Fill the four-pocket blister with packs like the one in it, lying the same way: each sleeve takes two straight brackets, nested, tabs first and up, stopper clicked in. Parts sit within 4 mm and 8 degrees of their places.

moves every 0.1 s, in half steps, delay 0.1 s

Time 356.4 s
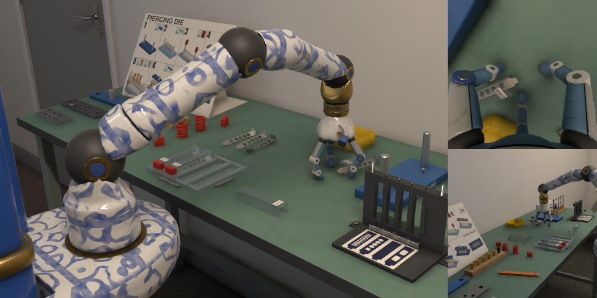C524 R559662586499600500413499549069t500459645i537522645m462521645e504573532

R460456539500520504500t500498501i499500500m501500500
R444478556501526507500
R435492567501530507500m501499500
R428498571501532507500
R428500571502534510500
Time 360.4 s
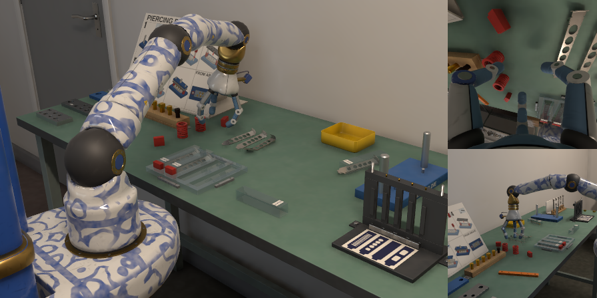C524 R486651657472596510516515402071t500457646i537522646m462521645e466580579

hold
B505502500
B515506500
B525511500
B531514500
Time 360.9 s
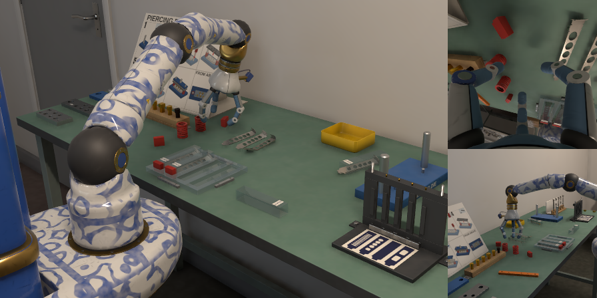C524 R488651660472595510516515402071t500457646i537522646m462521645e468580581

B533514500
B533513500
B528512500
B521509500
B510505500
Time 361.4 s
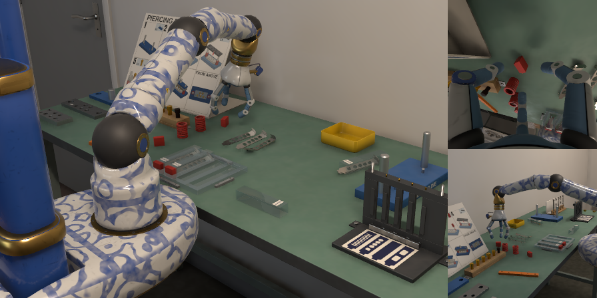C524 R496652677472595510516515402071t500457646i537522646m462521645e475580598

hold
hold
hold
hold
hold
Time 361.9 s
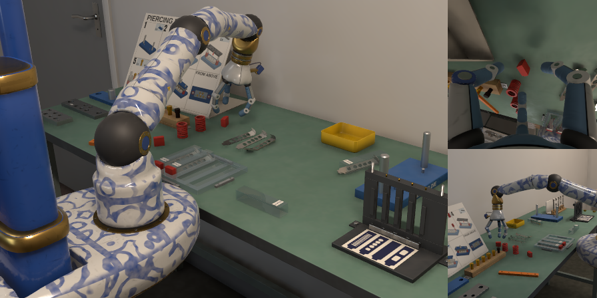C524 R496651678472595510516515402071t500457646i537522646m462521645e476580600

Rt500502501i497498501m504498501
Rt500511501i492495503m510495501
hold
Ri492495503
Ri490494501m503498500
Ri489493500
